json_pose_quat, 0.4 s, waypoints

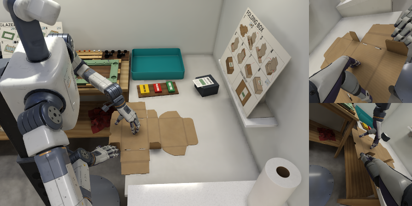R 178 -85 827, 2 2 -100, 64 77 3, 30, tips 56 104 75, 26 143 98, 4 153 102, -17 145 98, -40 121 87. L 313 131 827, -17 2 -98, -83 54 16, 96, tips 15 12 123, 21 -102 125, 4 -107 125, -13 -107 122, -28 -104 102. Base. Camera 328 -779 1854, 11 72 -68, 99 -15 1
{"right": {"position": [0.178, -0.085, 0.827], "rotation": [0.004, 0.338, 0.941, 0.013], "gripper": 0.030, "thumb": [0.056, 0.104, 0.075], "index": [0.026, 0.143, 0.098], "middle": [0.004, 0.153, 0.102], "ring": [-0.017, 0.145, 0.098], "little": [-0.040, 0.121, 0.087]}, "left": {"position": [0.313, 0.131, 0.827], "rotation": [0.071, 0.477, -0.875, -0.051], "gripper": 0.096, "thumb": [0.015, 0.012, 0.123], "index": [0.021, -0.102, 0.125], "middle": [0.004, -0.107, 0.125], "ring": [-0.013, -0.107, 0.122], "little": [-0.028, -0.104, 0.102]}, "base": [0.000, 0.000, 0.000]}

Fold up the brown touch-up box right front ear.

{"right": {"position": [0.188, -0.042, 0.820], "rotation": [-0.005, 0.299, 0.954, -0.017], "index": [0.027, 0.144, 0.095], "middle": [0.005, 0.154, 0.102], "ring": [-0.017, 0.144, 0.098], "little": [-0.040, 0.124, 0.084]}, "left": {"position": [0.309, 0.133, 0.818], "rotation": [0.087, 0.476, -0.872, -0.068], "index": [0.021, -0.106, 0.124], "middle": [0.005, -0.106, 0.127]}}
